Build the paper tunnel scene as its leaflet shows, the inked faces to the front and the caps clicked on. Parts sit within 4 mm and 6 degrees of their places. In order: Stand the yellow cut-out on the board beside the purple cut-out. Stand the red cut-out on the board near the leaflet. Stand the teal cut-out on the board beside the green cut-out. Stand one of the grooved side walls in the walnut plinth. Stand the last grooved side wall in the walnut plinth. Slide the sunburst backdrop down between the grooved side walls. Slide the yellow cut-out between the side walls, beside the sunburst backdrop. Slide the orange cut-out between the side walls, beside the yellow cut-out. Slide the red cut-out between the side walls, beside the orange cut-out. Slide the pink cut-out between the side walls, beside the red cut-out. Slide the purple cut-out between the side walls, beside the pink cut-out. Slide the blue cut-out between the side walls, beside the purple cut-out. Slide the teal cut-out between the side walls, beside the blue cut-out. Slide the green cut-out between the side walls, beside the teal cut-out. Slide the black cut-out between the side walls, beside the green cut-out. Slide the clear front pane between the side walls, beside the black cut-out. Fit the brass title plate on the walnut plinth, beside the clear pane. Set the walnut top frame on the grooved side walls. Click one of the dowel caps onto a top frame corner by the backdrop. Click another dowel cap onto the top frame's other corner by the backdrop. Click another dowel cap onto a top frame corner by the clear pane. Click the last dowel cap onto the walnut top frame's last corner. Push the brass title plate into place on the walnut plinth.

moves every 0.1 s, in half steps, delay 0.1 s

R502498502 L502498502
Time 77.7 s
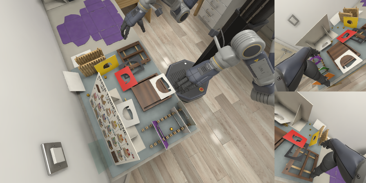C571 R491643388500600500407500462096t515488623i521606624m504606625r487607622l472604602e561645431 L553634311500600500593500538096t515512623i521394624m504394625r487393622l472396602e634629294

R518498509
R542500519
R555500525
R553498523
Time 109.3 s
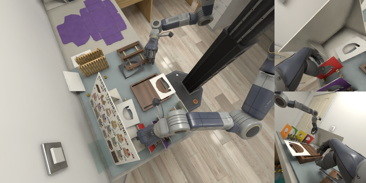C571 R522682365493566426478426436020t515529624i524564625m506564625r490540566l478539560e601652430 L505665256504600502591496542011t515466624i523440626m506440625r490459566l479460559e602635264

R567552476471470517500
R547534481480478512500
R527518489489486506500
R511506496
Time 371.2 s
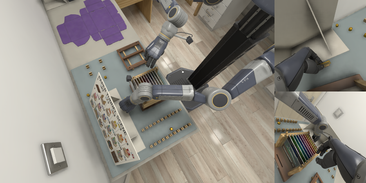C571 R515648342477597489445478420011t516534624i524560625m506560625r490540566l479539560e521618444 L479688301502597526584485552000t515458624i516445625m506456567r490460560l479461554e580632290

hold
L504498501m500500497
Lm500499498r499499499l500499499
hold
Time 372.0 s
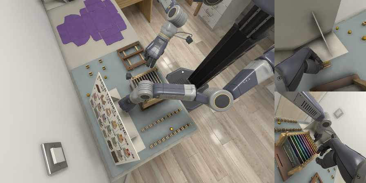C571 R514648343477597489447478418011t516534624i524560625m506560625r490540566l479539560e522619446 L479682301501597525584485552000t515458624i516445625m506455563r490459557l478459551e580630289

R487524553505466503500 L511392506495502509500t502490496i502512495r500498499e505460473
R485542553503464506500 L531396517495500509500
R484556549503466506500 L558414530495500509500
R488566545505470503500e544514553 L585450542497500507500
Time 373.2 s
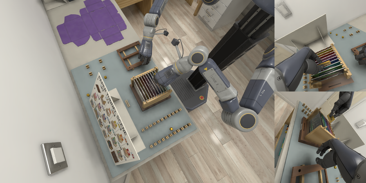C571 R507681367477596483500483402011t516534624i524560625m506560625r490540566l479539560e544629473 L525655325487597519586501552000t515459624i516446625m506455563r490457555l478458551e599632269

L596460550e479484508
L572426538498502502500e463426498
L547398526497502505500e460364493
Re498500498 L536384520497500505500e474336492
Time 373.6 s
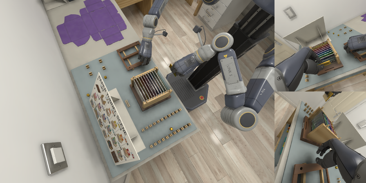C571 R507683368477596483502483401011t516534624i524560625m506560625r490540566l479539560e544630473 L545646335484597518585505552000t515459624i516446625m506455563r490457555l478458551e596627270

L534382518497500507500e498330500
L534380518497500509500e523332506
L532392519496502511500e527370514
L523456514493502516500e513436514
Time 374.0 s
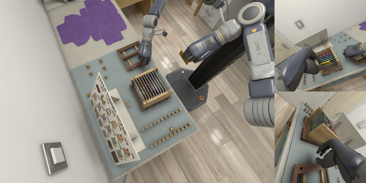C571 R506683368477596483502483401011t516534624i524560625m506560625r490540566l479539560e544629473 L552621338478596514585512552000t515459624i516446625m506455563r490457555l478458551e595591269

R502500500 L507528507491500520500e501480508
L493582497493500518500e498502500
L484606491494500511500e488520500
L484616489497500507500e480538502
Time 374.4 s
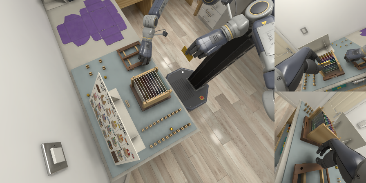C571 R507684368477596483502483401011t516534624i524560625m506560625r490540566l479539560e544630473 L553624340466594508582525550000t515459624i516446625m506455563r490457555l478458551e596582271

L484618489497500507500e474552503
L482618489497502507500e475558507
L480618489497500507500
L479618487499500506500
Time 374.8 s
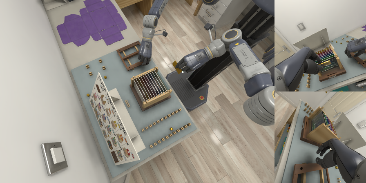C571 R507684368477596483502483401011t516534624i524560625m506560625r490540566l479539560e544630473 L548649337461592506581531549000t515459624i516446625m506455563r490457555l478458551e591592272

L481618487499500504500
Re498498498 L484610489497500505500e488570510
L484598489497500505500e487556517
L484576491
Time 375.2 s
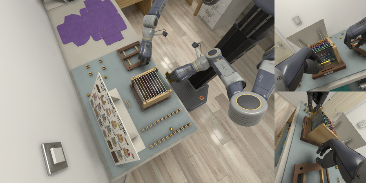C571 R506684368477596483502483401011t516534624i524560625m506560625r490540566l479539560e544629473 L544674335458591505580534549000t515459624i516446625m506455563r490457555l478458551e587608274

L486552492e508542499
L493526493
L499508496
L502498500500500502500
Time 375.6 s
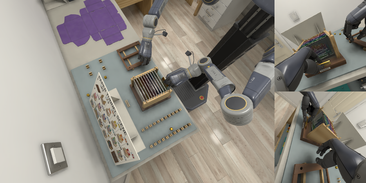C571 R506684368477596483502483401011t516534624i524560625m506560625r490540566l479539560e544629473 L540687333457590504580536548000t515459624i516446625m506455563r490457555l478458551e587617275

L502498500
hold
hold
L502500500496496501500
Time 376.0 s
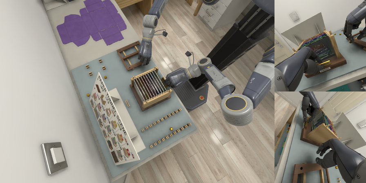C571 R506684368477596483502483401011t516534624i524560625m506560625r490540566l479539560e544629473 L540687333457590504580536548000t515459624i516446625m506455563r490457555l478458551e587617274

L502502498492494503500
L500502498492494503500
L500504498492496503500
L500506498
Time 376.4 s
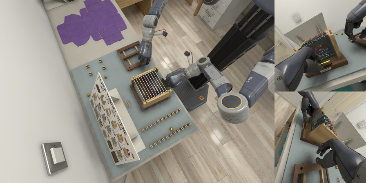C571 R506684368477596483502483401011t516534624i524560625m506560625r490540566l479539560e544629473 L540687332455589499577540550000t515459624i516446625m506455563r490457555l478458551e586619277

L500508498
L500506500502500502500
L500502500504502501500
L500502500503502504500t502489496i502510496
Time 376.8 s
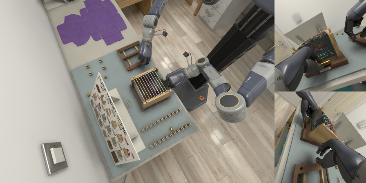C571 R506684368477596483502483401011t516534624i524560625m506560625r490540566l479539560e544629473 L539689332454589498577541550000t515459624i516446625m506455563r490457555l478458551e585621278

Le509514494
L502500500499500504500
L502500500499500506500e511520494
L502500500499500506500e509518496
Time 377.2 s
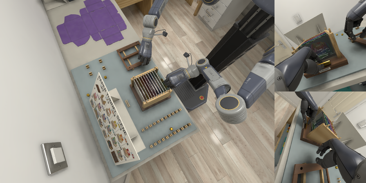C571 R506684368477596483502483401011t516534624i524560625m506560625r490540566l479539560e544629473 L539689332452587499576543549000t515459624i517446625m506455563r490457555l478458551e587623277

L502498500497500507500
L502500500497500507500
L502500500497500505500
L502500500497500505500
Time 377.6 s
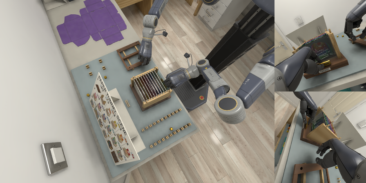C571 R507684368477596483502483401011t516534624i524560625m506560625r490540566l479539560e544629473 L539690332448585497574547548000t515459624i517446625m506455563r490457555l478458551e588626277

L500500500497500507500e508516497
L502500498499500506500e515522495
L502500498499500504500e513518496
Le508510497
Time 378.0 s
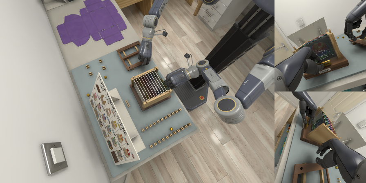C571 R507683368477596483502483401011t516534624i524560625m506560625r490540566l479539560e544629473 L539690332445583496572550548000t515458624i517446625m506455563r490457555l478458551e589629277

L500498500498500502500
hold
hold
L502498500498500502500t501492497i501509497
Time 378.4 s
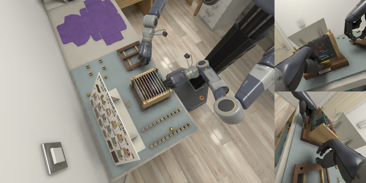C571 R506684368477596483502483401011t516534624i524560625m506560625r490540566l479539560e544629473 L538690332444583495572551547000t515458624i517445625m506455563r490457555l478458551e590630277

L502498500499500504500t500497499i500503499
L502498500497500505500t500501500i500499500
L502498500497500505500t500502500i500498500e509514496
L502498500499500504500t500503500i500497500e515520495
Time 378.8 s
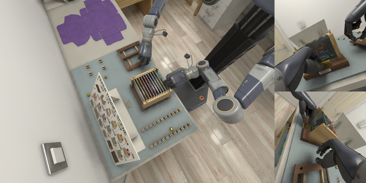C571 R506684368477596483502483401011t516534624i524560625m506560625r490540566l479539560e544629473 L538689332442581494570554546000t515460624i516444626m506455563r490457555l478458551e589631277

L502498498499500506500t501504500i500496500e513516496
L502498500497500507500t500505500i499496500m500502503r500502504l500502504e506512501
L502500500497500505500i499498500m500501504l500501503
L502498500497500505500t500503500m500501507r500502507l501502506e504508501
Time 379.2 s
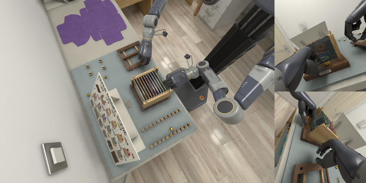C571 R507683368477596483502483401011t516534624i524560625m506560625r490540566l479539560e544629473 L538689332439579492568558545002t515465624i516440625m506456565r490458558l478459553e592634277

L502498500497500505500m500500506r500501504l501500503e510514498
L502498500499500504500m500499504r500500504l500500503e513516496
L502498500499500506500m500500502r500500502l500500502e513516496
L502498500497500507500m500500502r500500502e514516498
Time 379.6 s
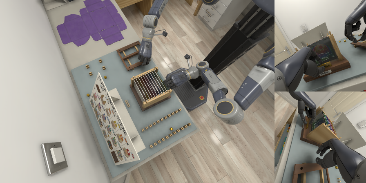C571 R506684368477596483502483401011t516534624i524560625m506560625r490540566l479539560e544629473 L538689332437577491566560544004t515467624i516439625m506456571r490459563l478460557e593637277

L502498500497500505500r500500502e514516498
L502498498497500505500m500500502l500500501e514514498
L502498500499500504500e514514498
L502498500499500506500e514514498
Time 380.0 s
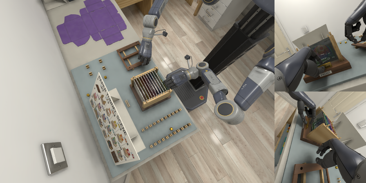C571 R506684368477596483502483401011t516534624i524560625m506560625r490540566l479539560e544629473 L538688331433574489564564543004t515467624i516439625m507457574r490459566l478460559e596640276

L502498500497500507500r500501500l501501501e514516498
L502498500497500505500e514514498
L502498500499500504500e514512498
L502498500499500504500e508508501
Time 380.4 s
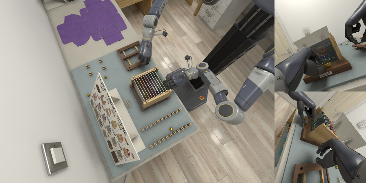C571 R507684368477596483502483401011t516534624i524560625m506560625r490540566l479539560e544629473 L537688331431571488561567542004t515467624i516439625m507457574r490460566l479461560e599644276

L502498498497500507500e502504502
L502498498497500507500e504506501
L502498502499500504500e512512500
L511494504498500502500e516514499
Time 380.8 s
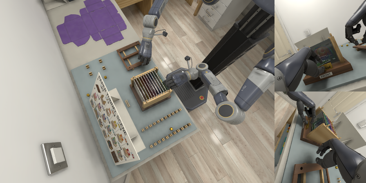C571 R506684368477596483502483401011t516534624i524560625m506560625r490540566l479539560e544629473 L537688331428568487559570541004t515467624i516439625m507457574r490460566l479461560e601645276

L518488507e516514497
L515492505
L506496501
hold
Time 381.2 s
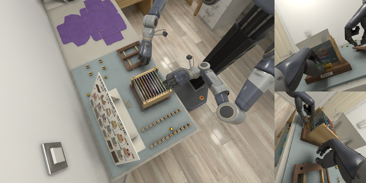C571 R507684368477596483502483401011t516534624i524560625m506560625r490540566l479539560e544629473 L539686332427568487558570540004t515467624i516439625m507457574r490460566l479461560e604648276

hold
R487500517506490497500t499495501i499505500m500505500 L513486506e514510498
R470498536511478492500t499491501i499508500m500508500 L526474512e528520499
R453496555516468487500i500507500 L529470513e535524500
R443496565520460484500 L524474512e533524500
